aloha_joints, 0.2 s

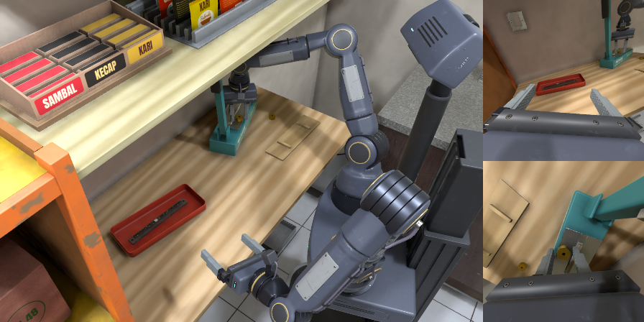R joints 23 28 34 84 -36 79 -98, 498 -271 91, 0 0 -100, 90 43 0, 36. L joints 42 -3 -14 133 76 76 20, 365 295 153, 81 -58 -13, -59 -76 -27, 110. Torso joints 434. Base. Camera 176 830 998, 20 -69 -70, -96 -28 0
[0.724, -0.058, -0.249, 2.314, 1.331, 1.322, 0.341, 1.00, 0.402, 0.483, 0.594, 1.458, -0.625, 1.373, -1.710, 0.33, 0.434, 0.000, 0.000, 0.000]

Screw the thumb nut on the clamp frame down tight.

[0.724, -0.058, -0.249, 2.314, 1.331, 1.322, 0.341, 1.00, 0.449, 0.500, 0.667, 1.459, -0.660, 1.390, -2.131, 0.19, 0.434, 0.000, 0.000, 0.000]
